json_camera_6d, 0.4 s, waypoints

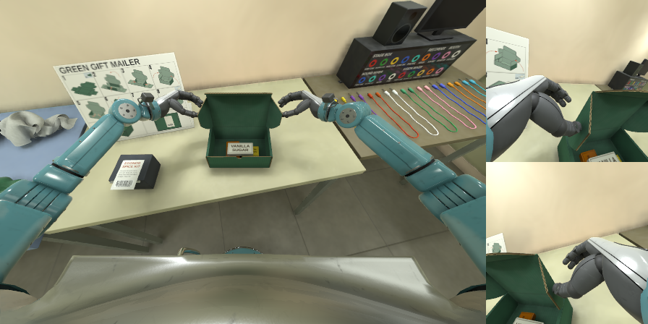R 142 -193 584, -85 17 49, 13 -85 51, 45, tips 15 17 124, 21 77 126, 4 77 125. L -161 -193 584, 87 20 46, 7 85 -52, 46, tips 15 -17 124, 21 -77 125, 4 -77 125. Base. Head 0 57. Camera 566, 0 -54 -84
{"right": {"position": [0.142, -0.193, 0.584], "rotation": [-0.505, -0.500, -0.704, 0.127, -0.849, 0.512], "gripper": 0.045, "thumb": [0.015, 0.017, 0.124], "index": [0.021, 0.077, 0.126], "middle": [0.004, 0.077, 0.125]}, "left": {"position": [-0.161, -0.193, 0.584], "rotation": [0.493, -0.480, -0.725, 0.072, 0.854, -0.516], "gripper": 0.046, "thumb": [0.015, -0.017, 0.124], "index": [0.021, -0.077, 0.125], "middle": [0.004, -0.077, 0.125]}, "base": [0.000, 0.000, 0.000], "head": [0.001, 0.999]}

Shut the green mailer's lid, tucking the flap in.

{"right": {"position": [0.111, -0.191, 0.583], "rotation": [-0.422, -0.422, -0.802, -0.131, -0.848, 0.514], "gripper": 0.045, "thumb": [0.015, 0.018, 0.124], "index": [0.021, 0.076, 0.126], "middle": [0.004, 0.076, 0.125]}, "left": {"position": [-0.131, -0.191, 0.582], "rotation": [0.392, -0.392, -0.832, -0.227, 0.835, -0.501], "gripper": 0.034, "thumb": [0.016, -0.026, 0.123], "index": [0.020, -0.071, 0.124], "middle": [0.004, -0.075, 0.124]}, "base": [0.000, 0.000, 0.000], "head": [0.001, 0.999]}
